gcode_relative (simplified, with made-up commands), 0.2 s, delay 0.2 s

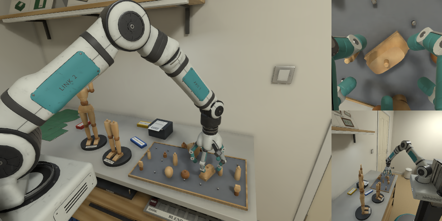R 482 -401 83, 0 0 -100, 56 83 0, 88, tips 0 -52 146, 50 -16 146, 31 42 146, -30 42 146, -50 -16 146. Camera -141 -408 600, 88 26 -41, 26 -96 -4

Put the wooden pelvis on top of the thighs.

G91 G1 X0.0 Y-0.6 Z-18.5 A0.0 B0.0 C0.5 S88.3
